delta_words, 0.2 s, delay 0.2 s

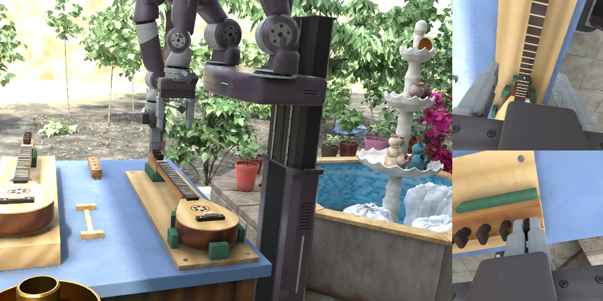R -216 342 1473, 0 100 0, -35 0 94, 8. L -126 214 1217, 0 100 0, 93 0 36, 70. Base. Camera 445, 2 22 97, 100 -8 0

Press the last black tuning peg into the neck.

R left 1 down 11 tipaway 0 close 8 L right 0 B500500500
